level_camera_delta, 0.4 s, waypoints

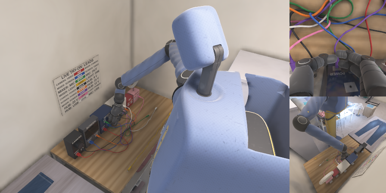R -179 1197 1189, -14 99 -6, -54 -13 -84, 0, tips 0 -13 159, 15 3 161, -15 12 160. Base. Camera 1234, 3 61 79, 100 -4 0

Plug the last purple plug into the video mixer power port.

R488499507500500500500t500524482i500481486m500480488 B500500500
